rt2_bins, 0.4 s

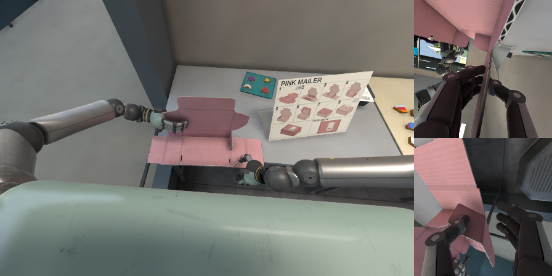R 334 -130 46, 38 30 -87, -92 8 -38, 49, tips 0 -34 145, 23 33 147, 0 33 147, -23 33 146. L 500 133 131, -5 -98 -18, 99 -3 -14, 0, tips 0 9 144, 23 -3 144, 0 -6 147, -23 -8 147. Base. Head 4 62. Camera 115 3 727, 47 4 -88, 7 -100 0

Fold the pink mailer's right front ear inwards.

0 136 156 138 109 162 135 153 128 128 128 128 128 128 128 128 128 128 128 128 128 128 128 128 128 128 255 128 128 128 128 128 128 128 128 128 128 128 128 128 128 128 128 128
